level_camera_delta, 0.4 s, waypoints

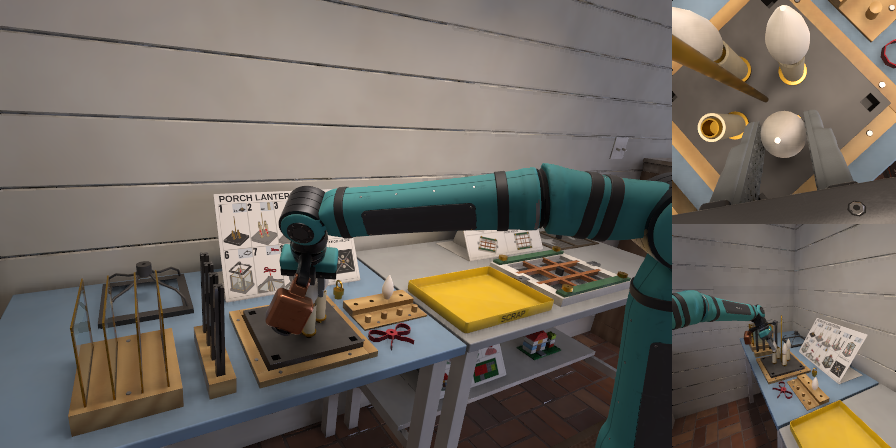R -23 405 759, 6 89 45, 100 -3 -8, 31. Base. Camera 555, 2 31 95, 100 -7 0

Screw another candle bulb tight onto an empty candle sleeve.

R498502501500514502510 B500500500
